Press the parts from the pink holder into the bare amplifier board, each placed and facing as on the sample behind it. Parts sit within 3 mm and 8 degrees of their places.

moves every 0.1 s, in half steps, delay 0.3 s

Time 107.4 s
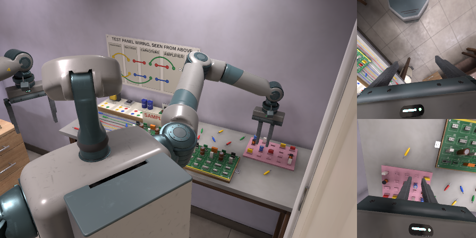C531 R601685508499600499410500544034e520594511 L361646478500600500420500440128e322590403

hold
hold
hold
hold
hold
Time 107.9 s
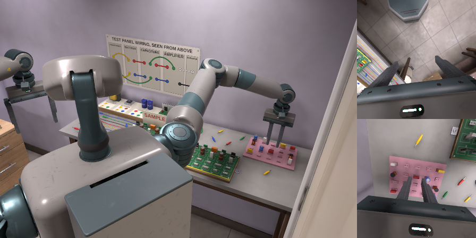C531 R613690513500600500410500544034e532599509 L361646478500600500420500440128e322590403

R499526498
R499552498500502500500
R499562498
R500552497
R500530497
R500514497
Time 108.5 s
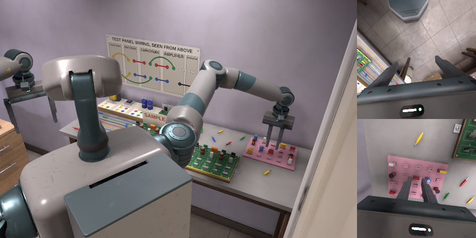C531 R613695513500600500410500545034e533601509 L361646478500600500420500440128e322590403

hold
hold
hold
R500498497500500500466
hold
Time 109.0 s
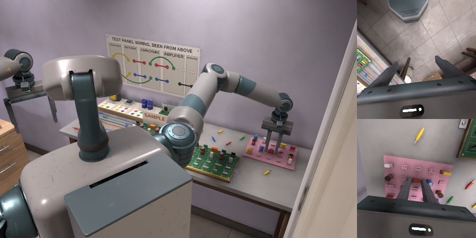C531 R613701513500600500411500545034e534604509 L361646478500600500420500440128e322590403

hold
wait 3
R498484497
R498470497
R499444498
R498428497
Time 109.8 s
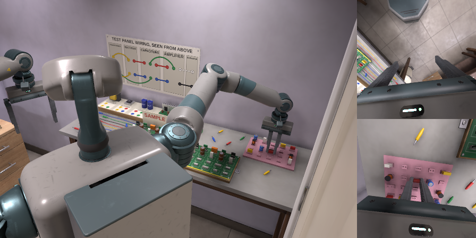C531 R614701513500600500411500545023e534604509 L361646478500600500420500440128e322590403

R486422496
R469428493e461458505
R438444493
R407458489
R380474487500498500500
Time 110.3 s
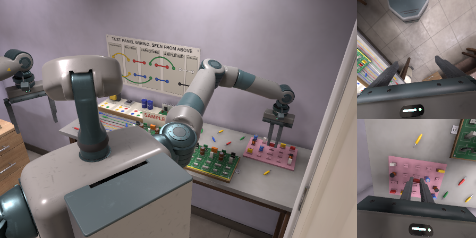C531 R612689513500600500411500545023e532600509 L361646478500600500420500440128e322590403

R365486484
R358494484
R357498483
R357498483
R357498483
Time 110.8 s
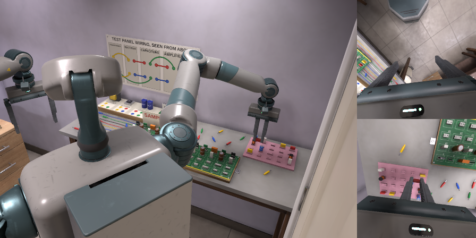C531 R592683511501600501410500544023e513591512 L361646478500600500420500440128e322590403

R357498483
R357498483
R357498483e366486468
R357498483
R357498483
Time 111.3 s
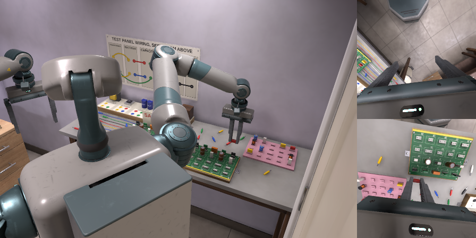C531 R563683509501600501410500544023e485587511 L361646478500600500420500440128e322590403

R360498483498498501500
R365498484
R374498485
R396506488e406502445
R421516491
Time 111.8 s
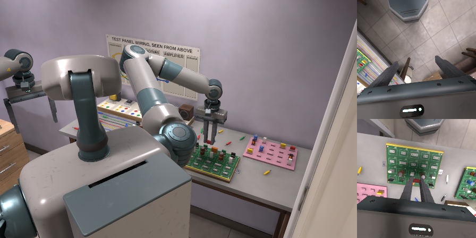C531 R536683506501600501410500544023e457585503 L361646478500600500420500440128e322590403

R454536493
R479550496
R493560498
R499560498
R500542497
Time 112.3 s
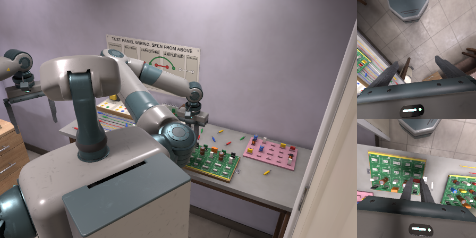C531 R515686504500600500410500544023e438586493 L361646478500600500420500440128e322590403

hold
hold
hold
hold
hold
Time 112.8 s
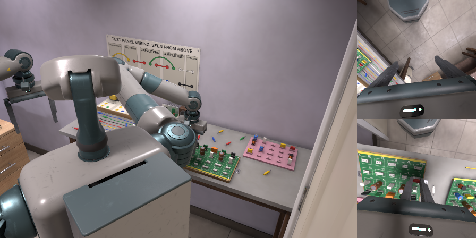C531 R515696504500600500410500544023e438594495 L361646478500600500420500440128e322590403

hold
R502504499
R503508500
R501514502
R500518500
R498524497
R498528497
R498526497
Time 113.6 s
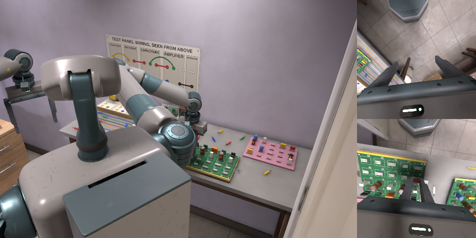C531 R515697504500600500410500543023e439595496 L361646478500600500420500440128e322590403

hold
hold
hold
hold
hold
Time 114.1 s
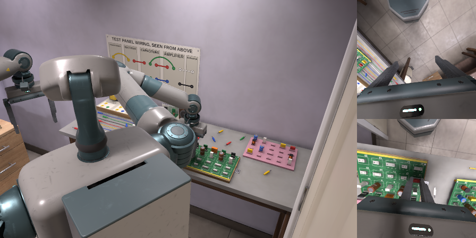C531 R515699504501600501410500544023e438598496 L360646478500600500420500440128e322590403

R499510498
R499502498498500501514
R500500497
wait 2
R500490497
R500470497e499474493
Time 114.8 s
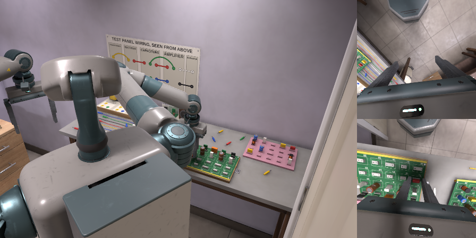C531 R515700504500600500410500543037e438598496 L361646479500600500420500440128e322590403

R502446499
R510430500
R521426501500500500491
R547440504
R573458509
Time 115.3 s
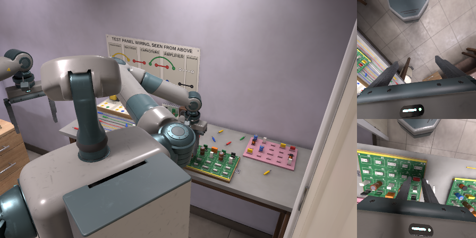C531 R515695504500600500410500544037e439594496 L361646478500600500420500440128e322590403

R601478515
R619490519e610498556
R629496518
R632498519
R633498517502502499500
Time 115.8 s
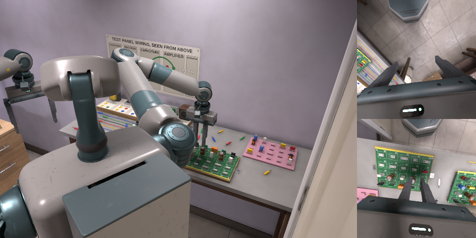C531 R528685506500600500410500544028e447587499 L361646478500600500420500440128e322590403

R633498517
R632498519
R632498519
R632498519
R633498517
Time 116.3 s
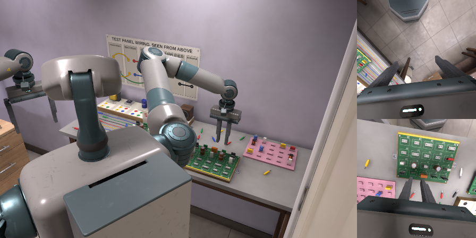C531 R555685511500600500410500544028e473588509 L361646478500600500420500440128e322590403

R633498517e623516505
R630500517
R623510518
R611522515
R588528512
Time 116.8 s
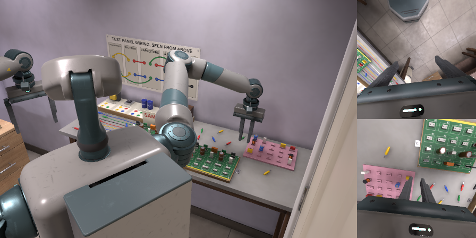C531 R582685515499600499410500544028e499592513 L361646478500600500420500440128e322590403

R566524509
R539512505
R518504501
hold
hold
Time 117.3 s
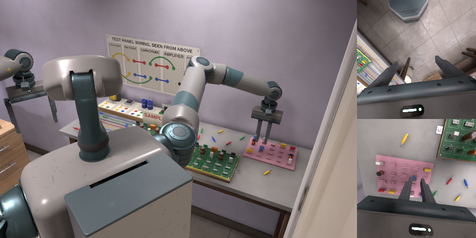C531 R602690518500600499410500544028e520598512 L361646478500600500420500440128e322590403

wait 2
R499524498
R498548497
R499558496
R499550496
R500530497
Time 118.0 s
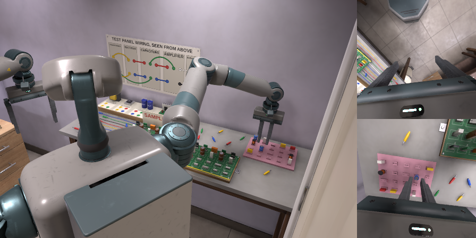C531 R603691519500600500410500544028e522599512 L361646478500600500420500440128e322590403

R499514498
R499504498
hold
hold
R500498497500502500472
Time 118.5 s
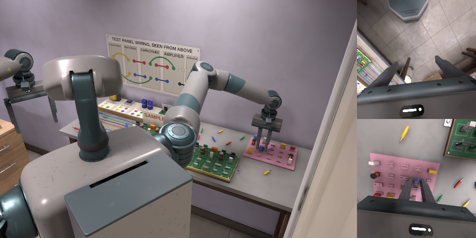C531 R603700518500600500410500544028e524604512 L361646478500600500420500440128e322590403

hold
hold
hold
hold
hold
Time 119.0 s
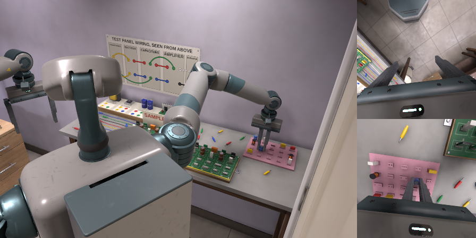C531 R603701518500600500411500545016e524604512 L361646478500600500420500440128e322590403

R500484497
R500468497
R499444498
R496426498
R487422493
R471428489
R445444482
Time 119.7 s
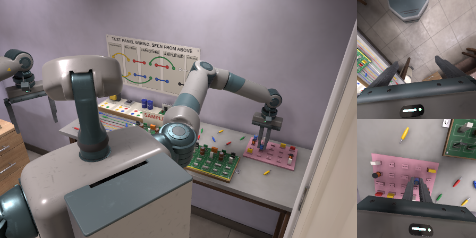C531 R603697518500600500411500545016e523602512 L361646478500600500420500440128e322590403

R419458477
R394474472500498500500
R380486467
R373494465
R373498465
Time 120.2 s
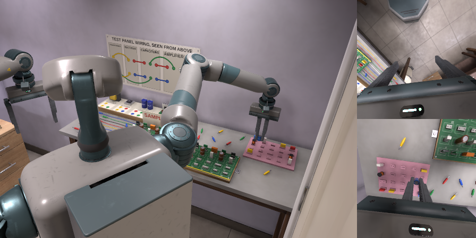C531 R596684517500600500411500545016e514594512 L361646478500600500420500440128e322590403

R373498465
R372498466e382480483
R370498465
R372496466
R372498463500498503500
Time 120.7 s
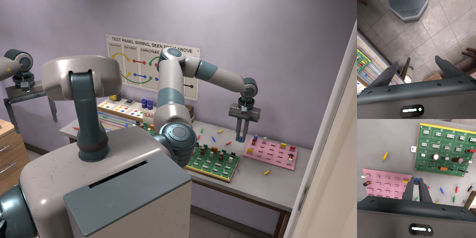C531 R571683510501600501410501544016e490589512 L361646478500600500420500440128e322590403

R373498465
R379498466
R388498468
R408506473
R430518479
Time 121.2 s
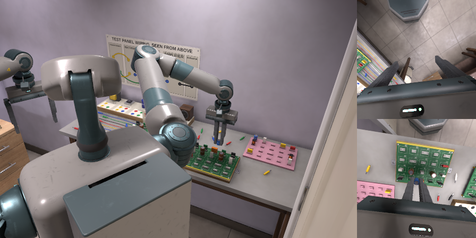C531 R545683504500600501410500544016e465586506 L361646478500600500420500440128e322590403

R457536488e462522487
R479550493
R495558497
R500558497500500500500
R500542497
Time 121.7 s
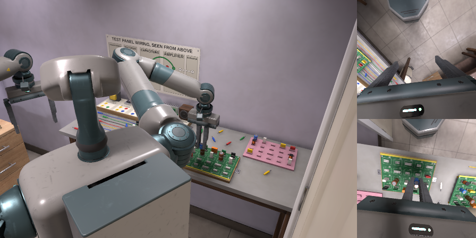C531 R526685499500600501410500544016e448587499 L361646478500600500420500440128e322590403

hold
hold
hold
hold
hold
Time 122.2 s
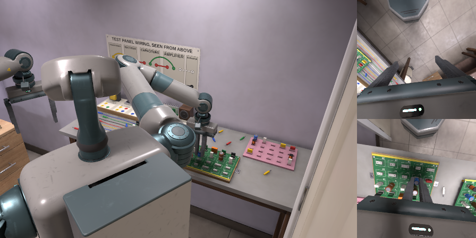C531 R526695499500600500410500544016e449594501 L361646479500600500420500440128e322590403

R500504500
R500510500
R500516500
R499518498
R498524497
R496528498
R496528498
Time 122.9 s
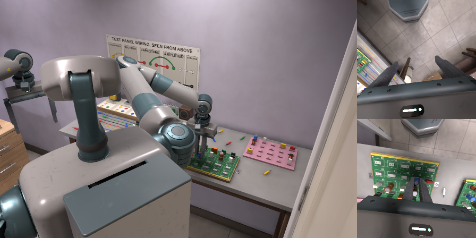C531 R526697499500600500410500544016e449596502 L361646478500600500420500440128e322590403

hold
hold
hold
R499510498
R499502498498500501514
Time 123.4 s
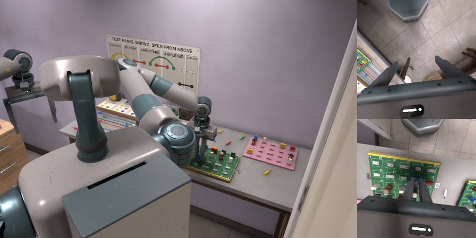C531 R526699499500600501410500544016e448598502 L361646478500600500420500440128e322590403

R499500498
hold
hold
R501490494
R502470496
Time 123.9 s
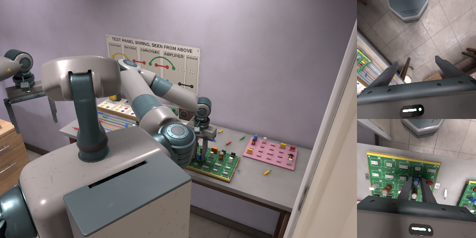C531 R525700500500600500410500544030e448599502 L361646479500600500420500440128e322590403

R502446499
R508428504e499444486
R518426506500500500497e510442490
R544440517
R568458528
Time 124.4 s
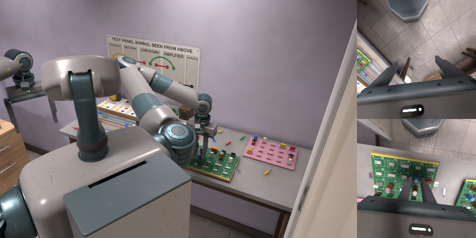C531 R526695499500600500410500544030e448596502 L361646478500600500420500440128e322590403

R593478541
R612490549
R620496553
R624498555
R623498553e614516532
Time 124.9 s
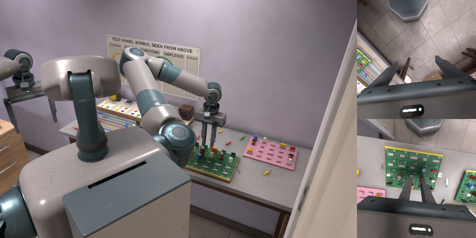C531 R537685505500600500410500544027e456587503 L361646478500600500420500440128e322590403

R623498553
R622498554502502499500
R623498556
R623498556
R622500554
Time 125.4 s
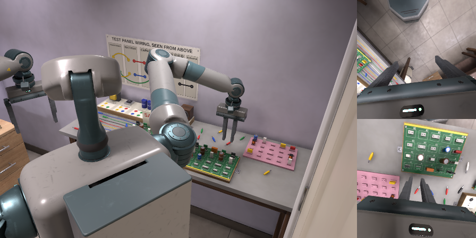C531 R562685516499600499410500544027e480591511 L361646478500600500420500440128e322590403

R615510549
R604522545
R584526536
R561524529
R535514516
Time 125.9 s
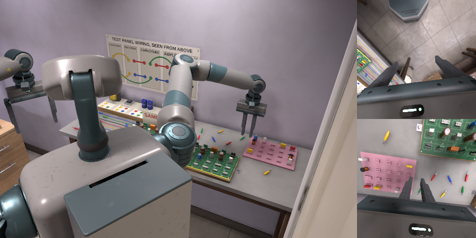C531 R587686528500600499410500544027e504596514 L361646478500600500420500440128e322590403

hold
hold
hold
hold
hold
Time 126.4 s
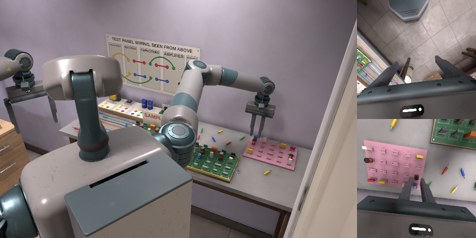C531 R597690532500600499410500544027e517602513 L361646478500600500420500440128e322590403

R499524498
R499548498
R498558497
R500550497
R500530497
R500516497
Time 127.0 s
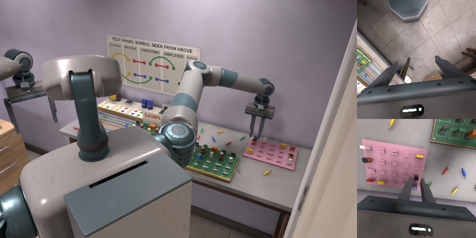C531 R597693533500600500410500544027e518604513 L361646478500600500420500440128e322590403

hold
hold
hold
R500496497501500502473
hold
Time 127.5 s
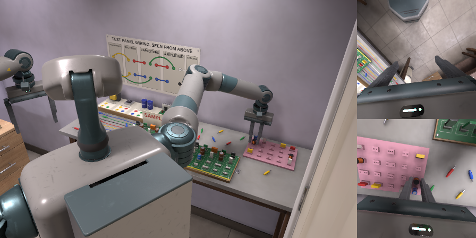C531 R597701533500600500410500544027e519607513 L361646478500600500420500440128e322590403

hold
hold
hold
hold
R498486497
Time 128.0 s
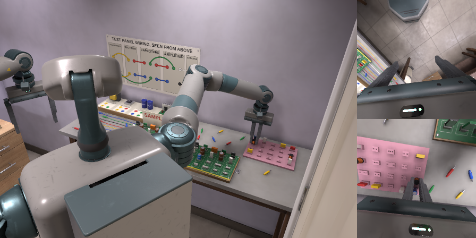C531 R597701533499600500410499544016e519607513 L361646478500600500420500440128e322590403

R499470496
R500444497
R499426496
R488422491
R472428481
R447444465
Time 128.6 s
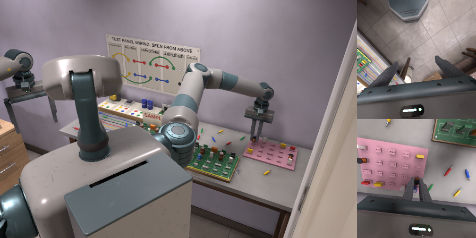C531 R597695532499600500410499544016e518605513 L361646478500600500420500440128e322590403

R425458450
R402474437e397462502
R390486428e389466498
R382494425e384472495
R382498425e386476491
